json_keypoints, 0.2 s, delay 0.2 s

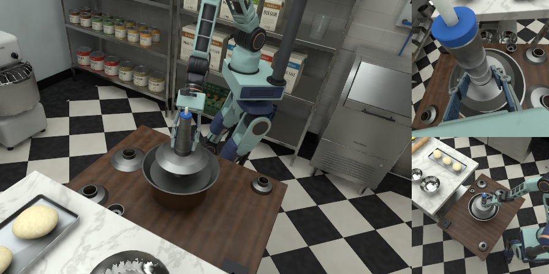R 372 426 231, 21 62 -75, 95 -30 2, 58. Base. Camera 537 1191 866, -24 -76 -60, -97 21 12
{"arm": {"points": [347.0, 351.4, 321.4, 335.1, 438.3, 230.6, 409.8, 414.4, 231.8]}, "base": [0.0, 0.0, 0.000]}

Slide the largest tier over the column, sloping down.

{"arm": {"points": [346.9, 351.3, 311.9, 340.9, 436.4, 221.3, 403.9, 416.2, 222.3]}}
